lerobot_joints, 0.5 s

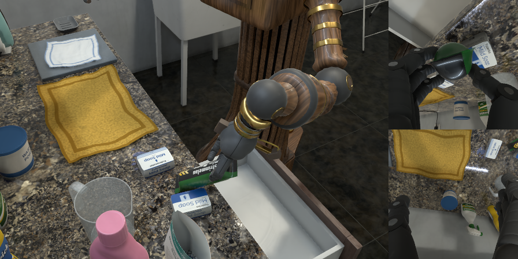R joints 110 -22 7 8 -115 -65, 666 30 1300, 0 0 -100, 0 100 0, 126, tips 0 -75 145, 23 74 147, 0 74 147, -23 74 147. L joints 29 38 88 -123 106 34, 595 407 961, 19 -32 -93, 88 48 2, 39, tips 0 29 145, 23 -28 147, 0 -28 147, -23 -20 145. Torso joints 761. Camera 1036 821 1625, -49 -55 -67, -74 67 0
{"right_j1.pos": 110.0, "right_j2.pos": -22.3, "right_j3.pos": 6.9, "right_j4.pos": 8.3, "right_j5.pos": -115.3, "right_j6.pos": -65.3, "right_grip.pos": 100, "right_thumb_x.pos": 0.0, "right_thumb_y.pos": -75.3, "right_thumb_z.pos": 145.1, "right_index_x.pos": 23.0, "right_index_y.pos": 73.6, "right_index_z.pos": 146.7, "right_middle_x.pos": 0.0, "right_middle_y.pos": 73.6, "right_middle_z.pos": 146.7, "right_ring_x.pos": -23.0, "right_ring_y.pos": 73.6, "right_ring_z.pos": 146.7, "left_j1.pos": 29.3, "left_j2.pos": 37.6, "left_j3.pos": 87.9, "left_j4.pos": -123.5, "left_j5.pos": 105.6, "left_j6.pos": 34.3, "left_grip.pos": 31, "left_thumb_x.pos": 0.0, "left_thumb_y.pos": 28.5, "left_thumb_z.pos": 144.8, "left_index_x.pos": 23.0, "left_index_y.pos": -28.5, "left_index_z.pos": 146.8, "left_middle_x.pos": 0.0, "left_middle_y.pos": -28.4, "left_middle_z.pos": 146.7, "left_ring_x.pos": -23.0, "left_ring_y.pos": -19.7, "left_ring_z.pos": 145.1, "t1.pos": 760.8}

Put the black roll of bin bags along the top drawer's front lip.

{"right_j1.pos": 109.2, "right_j2.pos": -22.3, "right_j3.pos": 8.3, "right_j4.pos": 8.0, "right_j5.pos": -116.0, "right_j6.pos": -65.2, "right_grip.pos": 100, "right_thumb_x.pos": 0.0, "right_thumb_y.pos": -75.3, "right_thumb_z.pos": 145.1, "right_index_x.pos": 23.0, "right_index_y.pos": 73.6, "right_index_z.pos": 146.8, "right_middle_x.pos": 0.0, "right_middle_y.pos": 73.6, "right_middle_z.pos": 146.8, "right_ring_x.pos": -23.0, "right_ring_y.pos": 73.6, "right_ring_z.pos": 146.8, "left_j1.pos": 27.7, "left_j2.pos": 46.2, "left_j3.pos": 73.7, "left_j4.pos": -117.8, "left_j5.pos": 107.2, "left_j6.pos": 1.4, "left_grip.pos": 19, "left_thumb_x.pos": 0.0, "left_thumb_y.pos": 15.9, "left_thumb_z.pos": 141.2, "left_index_x.pos": 23.0, "left_index_y.pos": -19.3, "left_index_z.pos": 145.3, "left_middle_x.pos": 0.0, "left_middle_y.pos": -18.5, "left_middle_z.pos": 144.1, "left_ring_x.pos": -23.0, "left_ring_y.pos": -19.9, "left_ring_z.pos": 145.0, "t1.pos": 760.8}
